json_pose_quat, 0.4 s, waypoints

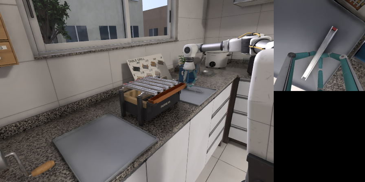R 611 -482 22, 0 0 -100, 14 -99 0, 13, tips 0 -19 198, 5 8 196, -6 8 196. Base. Camera -21 456 421, 77 -54 -35, -59 -80 -7
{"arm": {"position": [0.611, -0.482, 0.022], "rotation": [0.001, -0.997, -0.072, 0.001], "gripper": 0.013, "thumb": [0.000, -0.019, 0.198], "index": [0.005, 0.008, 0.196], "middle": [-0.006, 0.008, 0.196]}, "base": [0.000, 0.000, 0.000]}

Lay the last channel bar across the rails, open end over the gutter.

{"arm": {"position": [0.610, -0.466, 0.085], "rotation": [-0.001, -0.997, -0.072, -0.002], "gripper": 0.000, "thumb": [0.000, -0.003, 0.193], "index": [-0.002, -0.002, 0.192], "middle": [0.002, -0.001, 0.192]}}
